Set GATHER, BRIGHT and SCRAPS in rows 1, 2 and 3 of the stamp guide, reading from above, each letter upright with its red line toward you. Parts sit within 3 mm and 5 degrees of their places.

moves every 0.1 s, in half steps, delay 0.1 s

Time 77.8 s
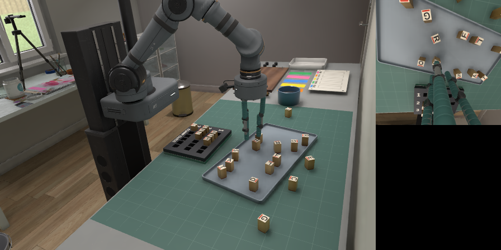C526 R544617461499600501516501401037e496512471

R595502411496588498500
R595502411496588498500
R594502414496586498500
R585502422498578497500
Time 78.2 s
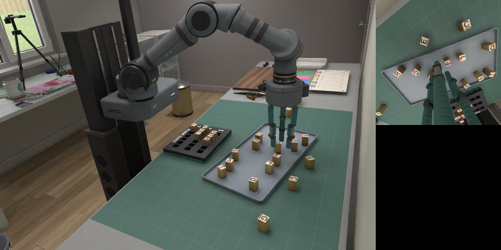C526 R564617442499600501452500412037e513524462

R573502433498566497500
R554502450496550498500
R537504469497532499500
R521508484497516499500
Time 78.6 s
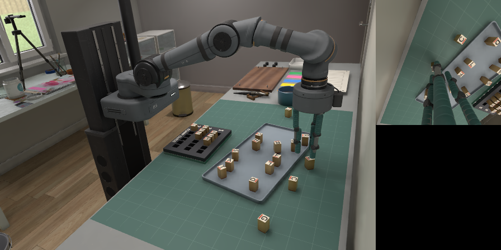C526 R576617431499600501422500437037e525538458

R508514494
R503510498
hold
hold
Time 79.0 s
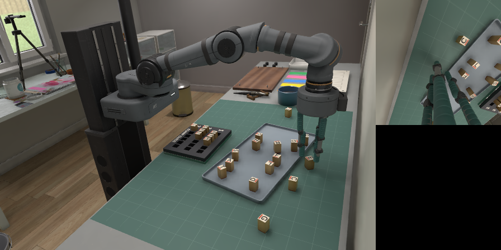C526 R577619430499600500421500439037e526540458

hold
R501514502
R501526502
R501532502
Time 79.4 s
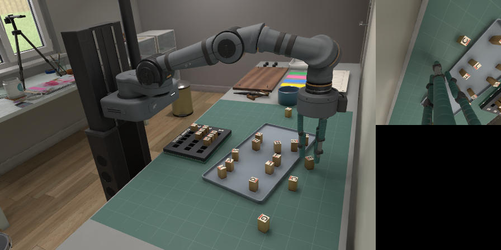C526 R577622431499600500421499439037e526541458

R502528499
R500524500e495514496
R500516500501500497477e493510493
R500508500
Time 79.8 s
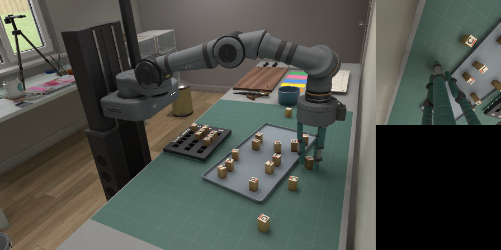C526 R577627431500600500421500439036e526544457

hold
hold
hold
hold
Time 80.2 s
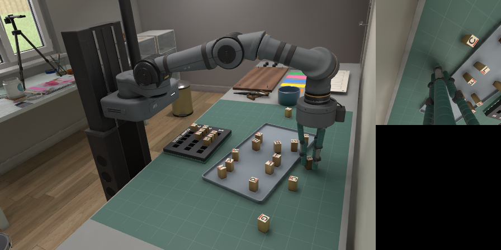C526 R577627431501600500421500439025e525544457

hold
hold
R500496500
R500478500
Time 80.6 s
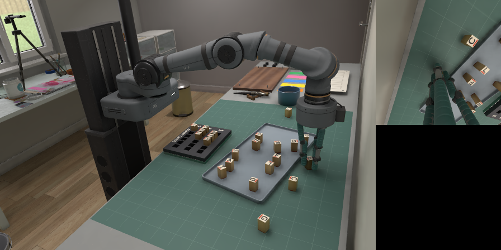C526 R577627431501600500421501439024e525543457

R497454502
R479438509500504500500
R457434519498510501500
R427448531501518502500
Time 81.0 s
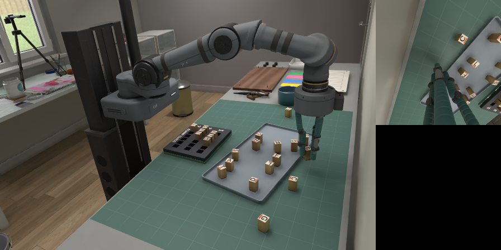C526 R573615432501600499419500442024e520532459

R403470542501524502500
R389488549501528502500
R384496553503528501500
R382500554503530501500
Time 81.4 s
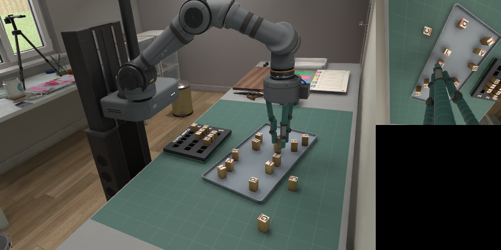C526 R550611443501600498409501458024e499514463

R381502552504530502500e402452522
R381502552502530503500
R381500552502530503500
R382500554501530502500
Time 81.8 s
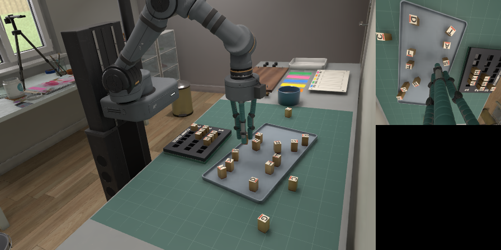C526 R525611454501600499402501480024e478504468

R385500552501530502500
R395500548503528501500
R409500541504522502500
R435502528502516503500
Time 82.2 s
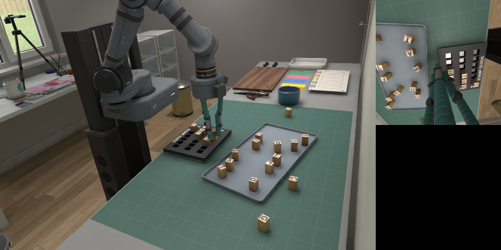C526 R502611464501600499400501500024e460496474

R459506518502512503500
R479524509
R495540503
R500538500
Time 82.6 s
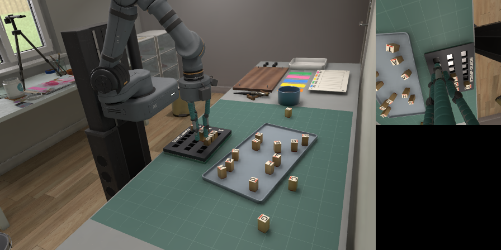C526 R496616467500600500400500505024e460497475

R502524499
R500510500499500498500
hold
hold
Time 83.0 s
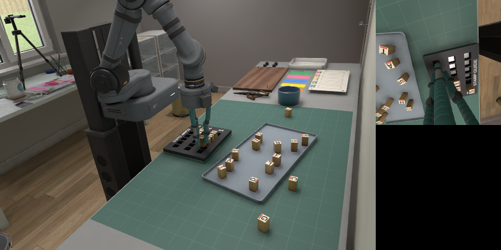C526 R496619467500600499400500505024e462498475

R504502499500498500500
R507506500501496502500
R506510501
R501512502
